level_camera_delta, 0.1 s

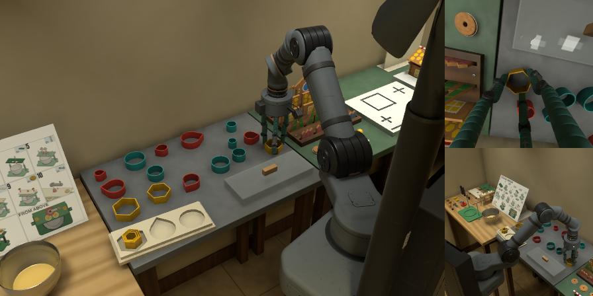R 156 917 1223, -1 100 -1, -7 -1 -100, 53. Base. Camera 944, -1 61 80, 100 2 0

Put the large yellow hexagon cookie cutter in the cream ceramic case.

R500493500500500500497 B500500500
